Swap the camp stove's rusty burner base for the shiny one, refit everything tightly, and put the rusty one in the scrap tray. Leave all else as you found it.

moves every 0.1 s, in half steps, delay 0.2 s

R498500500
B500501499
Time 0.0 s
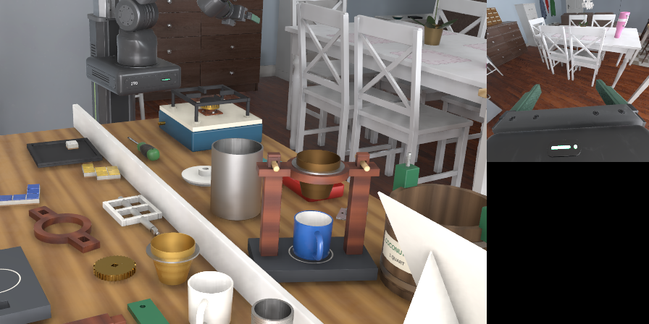C520 R498595881548533581587497450110e434492860

B502503497
B504507495
B506510492
B507514489
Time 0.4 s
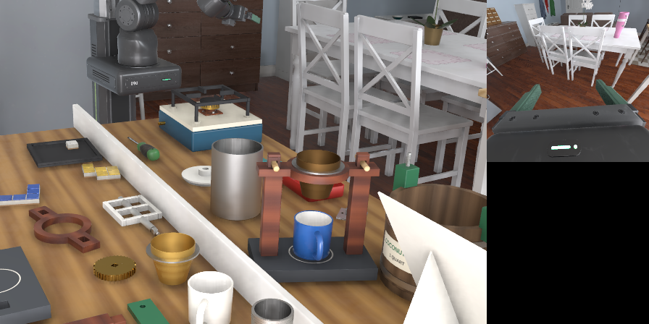C520 R499595880548533581586497450110e434492860

B509517486
B511520484
B513523482
B514526479
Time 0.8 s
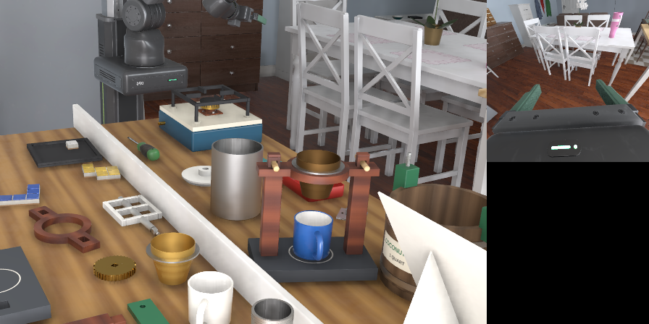C520 R506595877551533579585497447110e440492860

B516529476
B518532474
B520534472
B521537469
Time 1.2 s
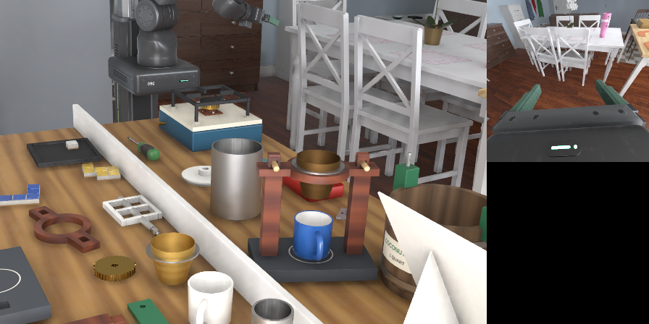C520 R518595871556533576581497441110e450492858

B522540467
B524543465
B526545463
B528547460
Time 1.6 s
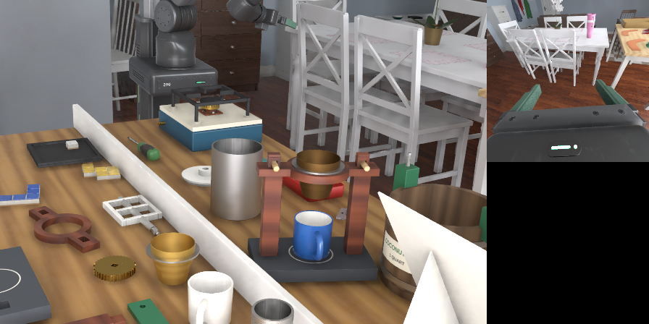C520 R534595861563533570575497434110e465492855

B529550459
B530552457
B531554456
B532555454
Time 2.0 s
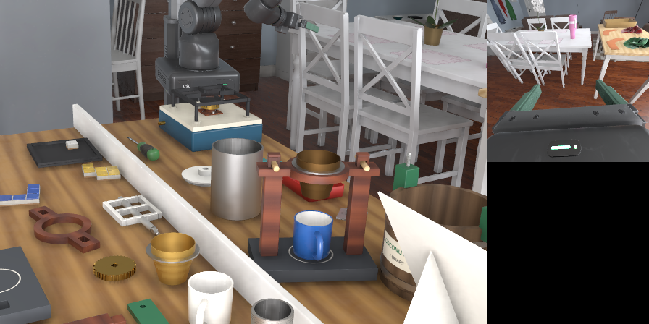C520 R553595845571533562566497425110e484492848

B533557453
B535558451
B536560450
B536561449
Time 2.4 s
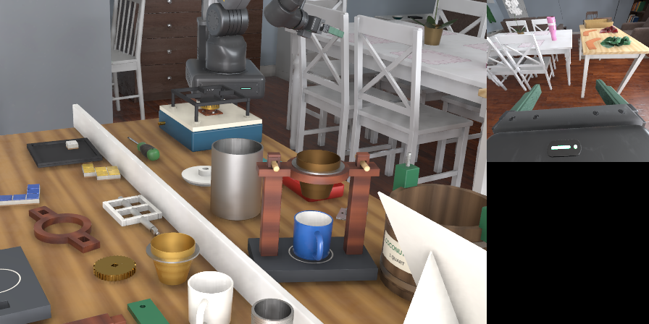C520 R573595825579533551555497417110e504492838

B536563448
B537563447
B538564447
B539565446
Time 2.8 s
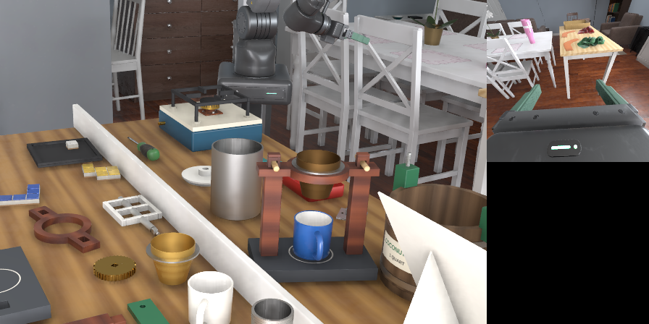C520 R592595800586533538542497409110e525492823

B539565446
B539565445
B539566445
B539566445
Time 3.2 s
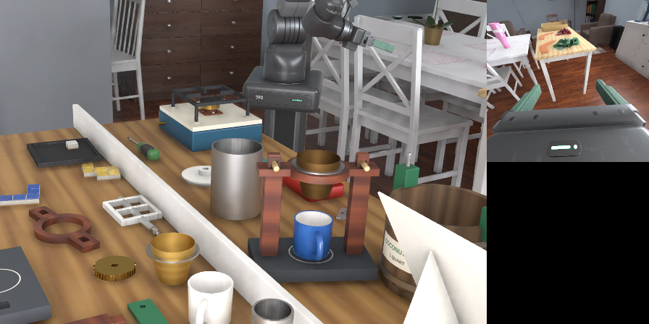C520 R605595773591533526528497404110e544492804

B539566446
B539565446
B538564446
B538564447
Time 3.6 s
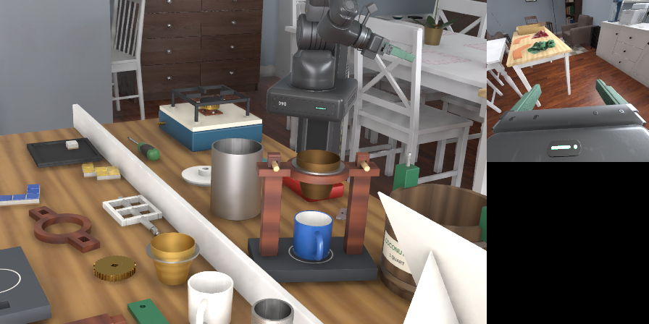C520 R615595742594533510512497401110e561492781

B537563447
B537562448
R500498502 B536561449
B535560450
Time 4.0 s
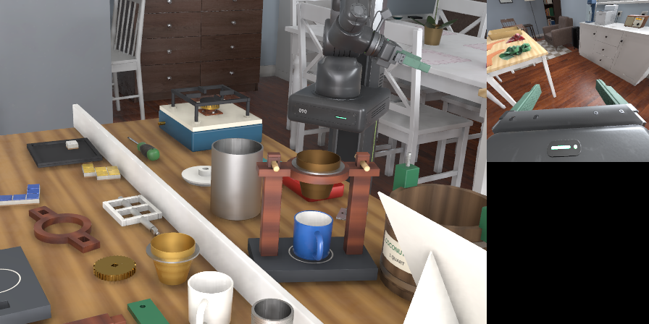C520 R620595709594533495496497400110e573492757

B534559451
B534557453
B533556454
B531554456
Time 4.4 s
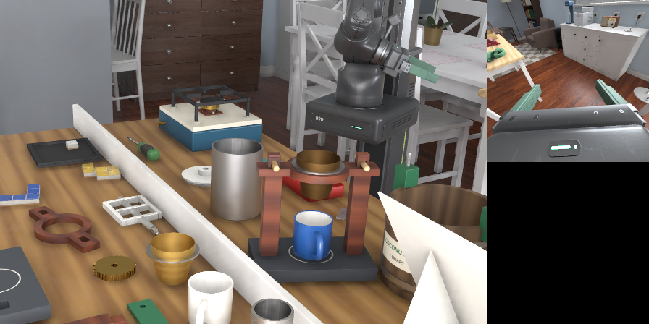C520 R620595678592533481480497402110e581492733

B529552457
B528549459
B528547461
B526545463
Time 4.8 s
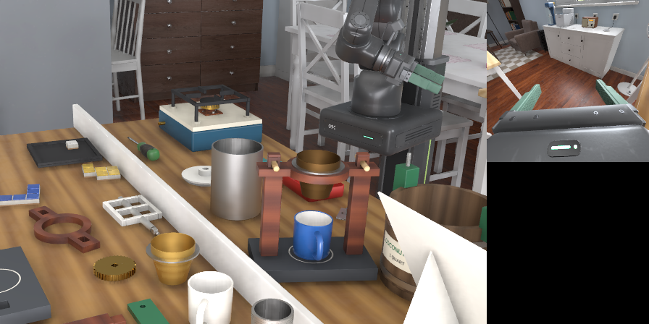C520 R616595648588533467466497406110e584492711

B524543465
B523540467
B521537469
B519535471
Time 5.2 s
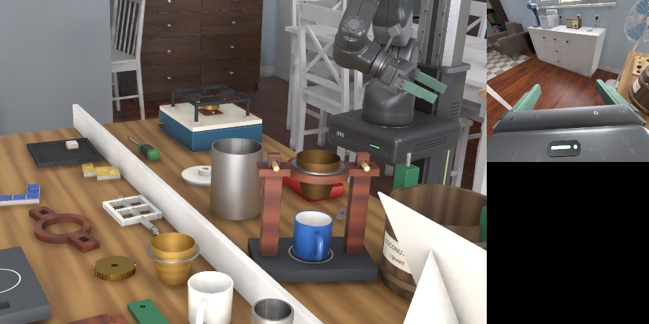C520 R610595629585533459457497410110e585492692

B518532474
B517529477
B515526479
B512523481
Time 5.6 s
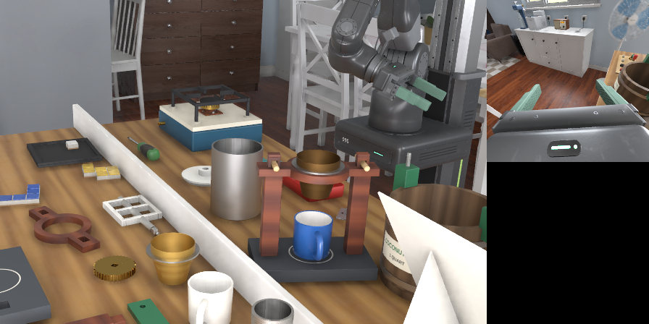C520 R603595610580533451448497414110e584492677

B510520484
B509516486
B508513489
B506510492
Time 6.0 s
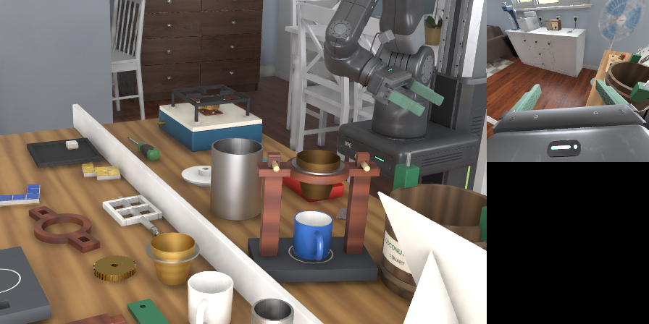C520 R598595601577533446444497417110e583492667

B503507495
B501503497
hold
hold
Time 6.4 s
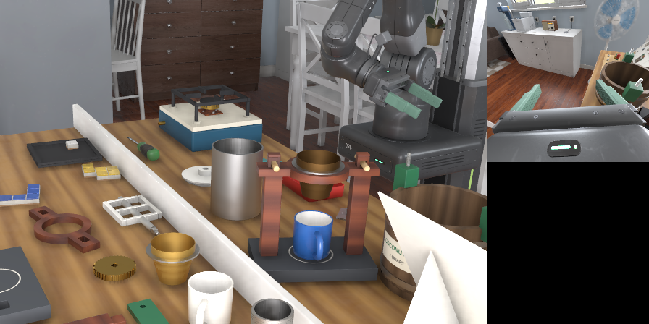C520 R596595597576533445442497419110e582492663

hold
hold
R486502522508506501497
R468504545516512503493
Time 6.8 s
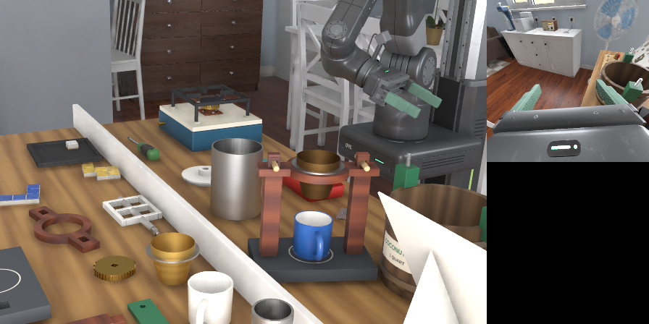C520 R596595597576533444442497419110e582492663

R450506566522520504500
R439510581525524506487
R433510592527528507500
R430510595530532505495
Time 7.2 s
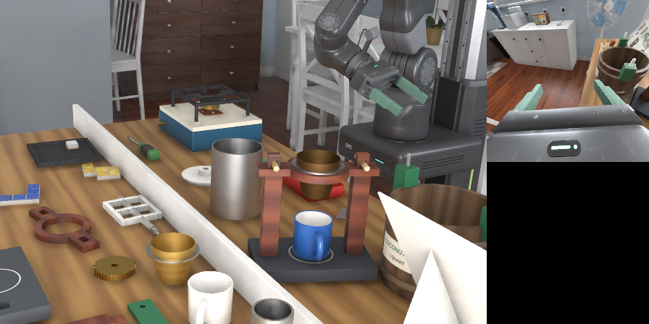C520 R587596607569542441433506426097e584490670

R428512595530532505500
R426512595530532505495
R426512595528534505500
R426512597525536506495
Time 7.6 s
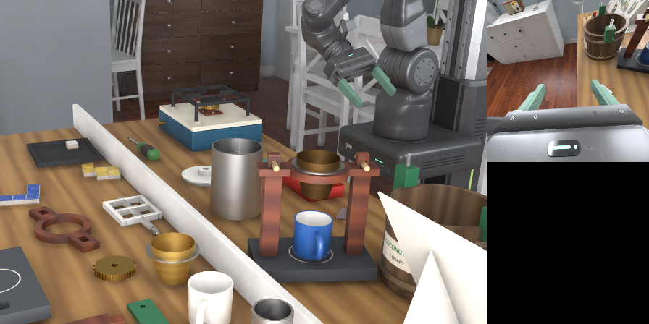C520 R572598628553557437418517445087e589487683

R426512597523538506500
R426510597521538506494
R426510595521538506500
R424510596519538505495
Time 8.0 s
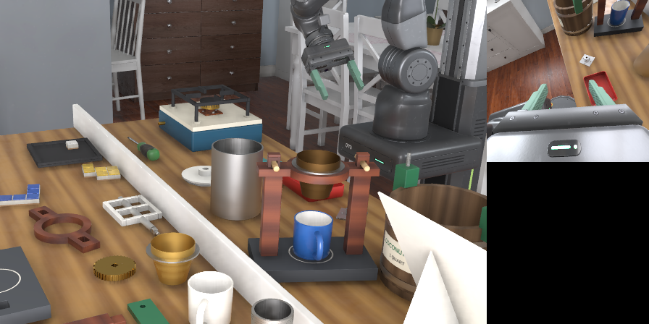C520 R558600646536569437407521470082e594486690

R424508596517540505500
R424508598517540507495
R424508596515540507500
R424510596513542506495
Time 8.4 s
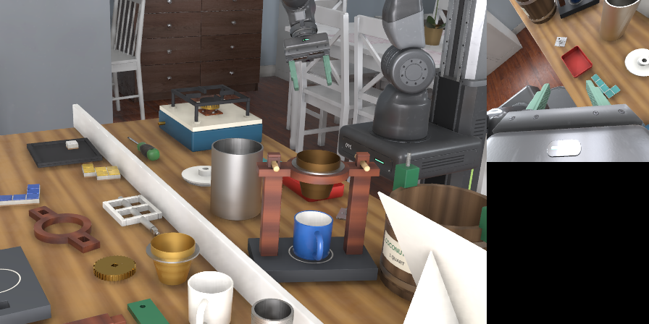C520 R540603669513579440402519505066e594486693

R424508598511542508500
R424506598510542510495
R424508598508542510500
R424508598506544509494
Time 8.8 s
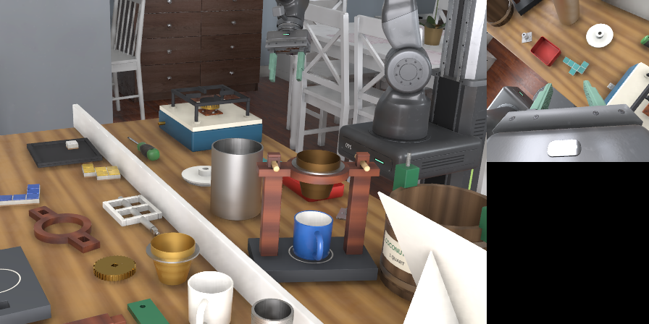C520 R524604691491584446407513535056e589487697

R423506600505544509500
R426504599502542511495
R426504599500542512500
R428504595500542512497
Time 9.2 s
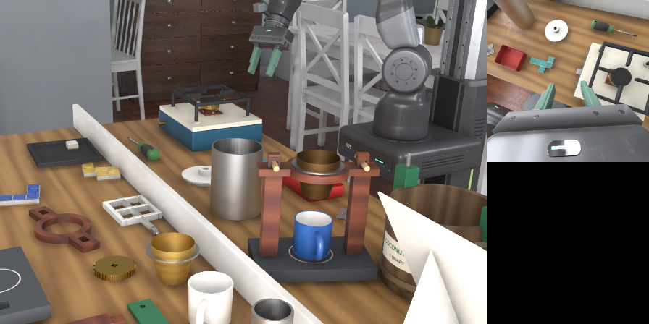C520 R510606710473585454420507560050e581488702

R436504584500536512500
R445504571498530510500
R458502555499524508500
R471500538499516508500
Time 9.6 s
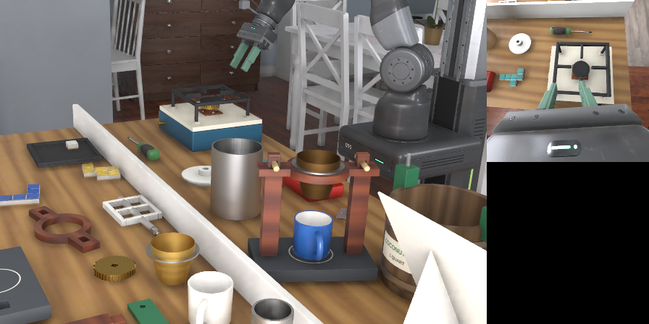C520 R493607732452581465443501582042e574491710

R487498518499510506500
R495498505502504502497
R500498498502500500497
R501500496500500500497
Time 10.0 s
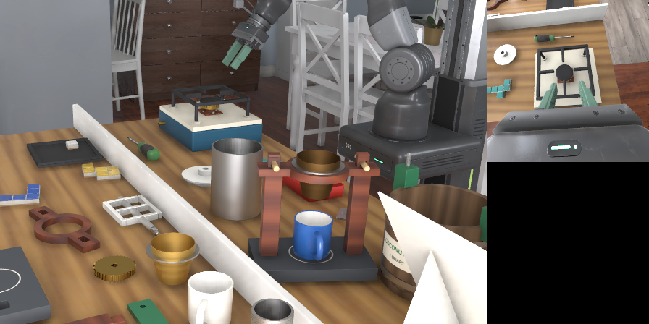C520 R488607739446578470452501588042e570493714

R500500498500500500500
hold
R502498498
hold
hold
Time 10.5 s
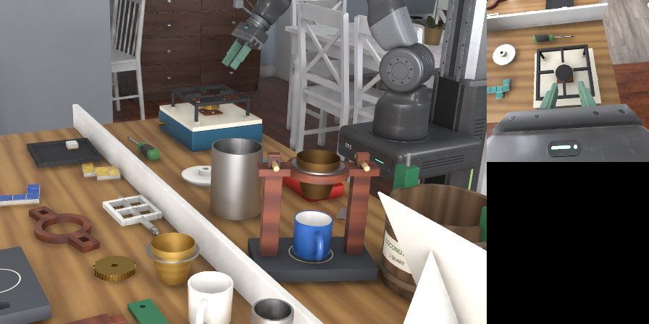C520 R488607739446578470452500588039e570493714

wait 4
R503498496
hold
hold
hold
R499518494500500500497
R498540489
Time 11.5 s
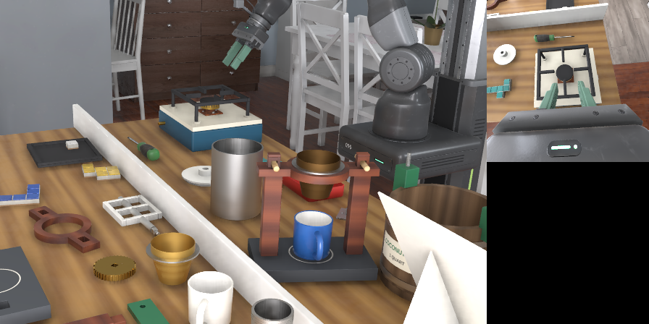C520 R488607739446578470452500588039e570493714

R495556485
R495562483
R495562483
R495554485500500500490
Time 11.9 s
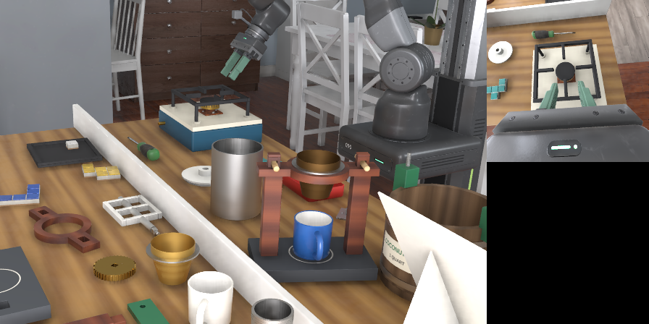C520 R487614737446578470452500588039e565496716

R492542488
R492530490
R495516495
hold
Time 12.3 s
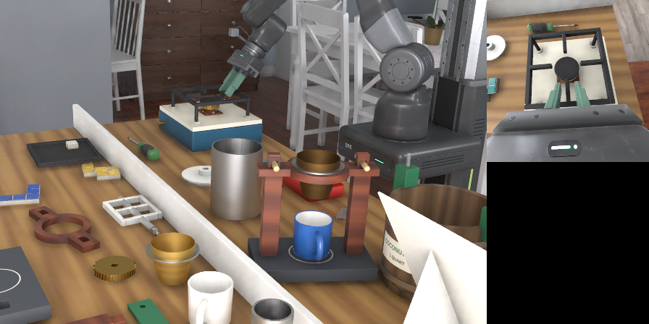C520 R485627734446579470452500588026e557501720

hold
R502498498500500500474
hold
hold
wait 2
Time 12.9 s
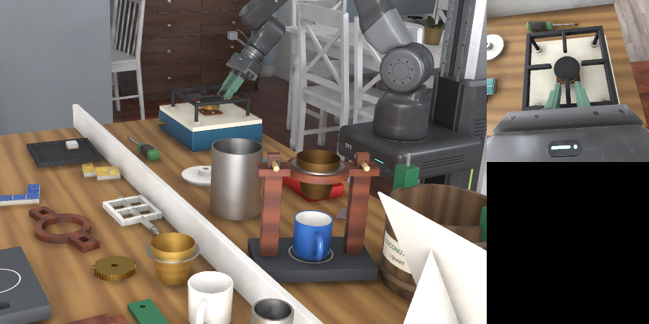C520 R485629733446579470452500588026e555502720

hold
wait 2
R500472498
R503442496
R510416488
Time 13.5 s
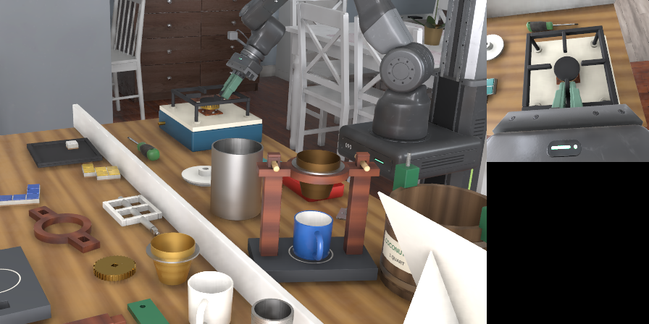C520 R485629733446579470452500588008e555502720

R525412474
R546442445
R567480418
R578500404
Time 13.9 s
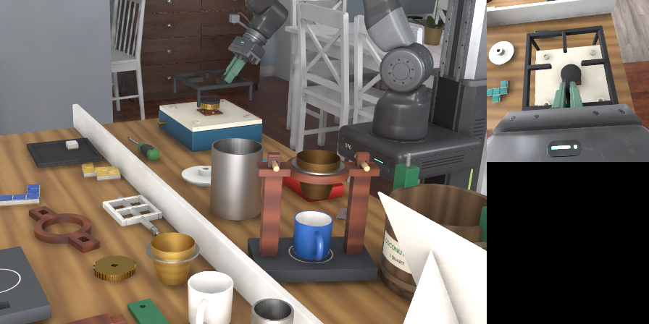C520 R486617732447579470452500588008e566494713

R580502402
R580502404
R580502404
R580502404
